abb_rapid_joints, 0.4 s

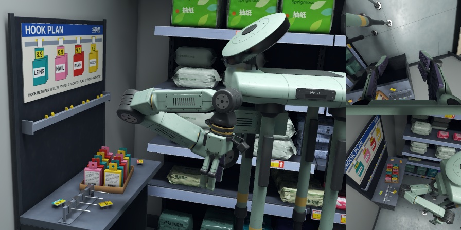R joints -8 113 -54 131 -51 104 -1, 276 272 275, 9 -1 -100, 50 87 4, 71. Torso joints 594. Base. Camera 394 1345 720, 1 -97 -23, -100 -2 5
MoveAbsJ [-7.6,113.0,-54.1,130.7,-51.2,103.5,-1.4], vmax, fine, tool0;
g_MoveTo 70.7;
Set_torso [593.6];
Set_base [0.0,0.0,0.0];

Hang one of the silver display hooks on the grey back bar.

MoveAbsJ [15.8,112.7,-54.4,137.9,-56.9,104.3,19.4], vmax, fine, tool0;
g_MoveTo 25.6;
Set_base [-0.1,-0.1,0.0];
